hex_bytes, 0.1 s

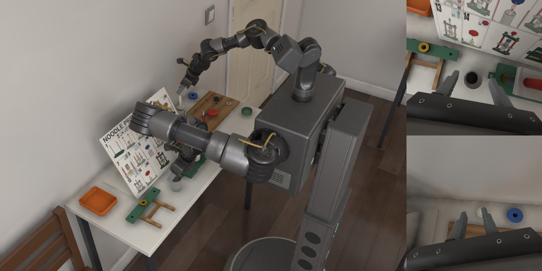R -121 1187 1710, -50 86 14, 26 0 97, 33. L -120 1230 1177, -38 90 21, 49 0 87, 68. Base. Camera 1322, 0 66 75, 100 1 0

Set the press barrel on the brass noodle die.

80E82D82E800800800B3780080080080080080061C800800800
